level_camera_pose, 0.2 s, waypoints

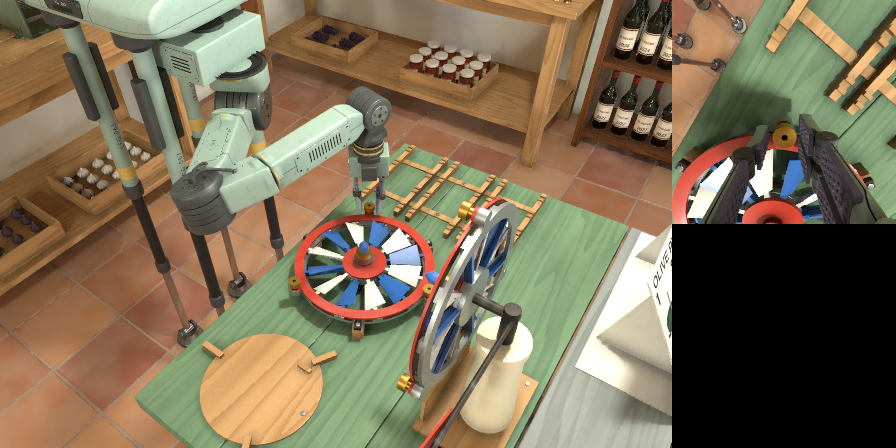R 35 833 938, 0 100 0, 100 0 0, 31. Base. Camera 907, -3 69 72, 100 5 0
R509708485500600500600500500031 B500500500

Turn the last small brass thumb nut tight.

R509708485500600500558500581031
